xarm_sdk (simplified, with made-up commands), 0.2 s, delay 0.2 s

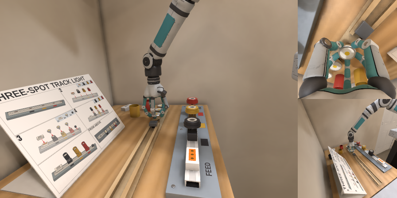R 641 -184 48, 0 0 -100, 100 -9 0, 43, tips 0 -30 146, 28 -9 146, 17 23 146, -17 24 146, -28 -9 146. Base. Camera 314 497 318, 45 -86 -25, -89 -45 -8
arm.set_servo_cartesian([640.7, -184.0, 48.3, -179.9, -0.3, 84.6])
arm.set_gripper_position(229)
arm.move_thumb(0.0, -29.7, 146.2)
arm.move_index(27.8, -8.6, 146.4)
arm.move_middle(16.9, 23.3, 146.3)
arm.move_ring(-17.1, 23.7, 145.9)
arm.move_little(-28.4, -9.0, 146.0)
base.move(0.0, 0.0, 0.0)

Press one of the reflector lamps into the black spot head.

arm.set_servo_cartesian([629.2, -175.3, 93.3, -179.9, -0.3, 84.6])
arm.set_gripper_position(148)
arm.move_thumb(0.0, 7.3, 120.0)
arm.move_index(-20.4, 7.0, 103.2)
arm.move_middle(-12.4, -17.7, 103.1)
arm.move_ring(12.1, -16.2, 104.0)
arm.move_little(19.5, 6.7, 104.0)
